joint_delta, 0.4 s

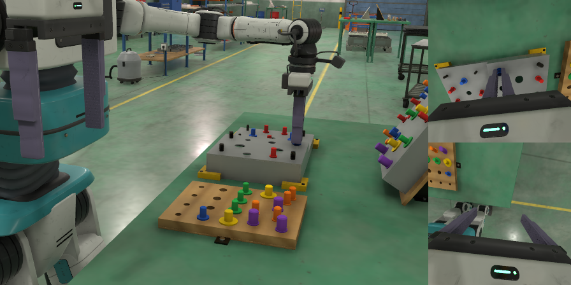R joints 119 78 -89 132 115 -107 58, 287 -310 245, 0 0 -100, 0 -100 0, 128. L joints 77 57 -77 86 -97 92 -152, 506 364 78, 1 0 -100, 0 -100 0, 11. Torso joints 390. Base. Camera 618 -825 413, -25 92 -29, 96 27 3

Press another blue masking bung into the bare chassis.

R500498500498501499500500 L496498498496500496498489 T499 B500500500
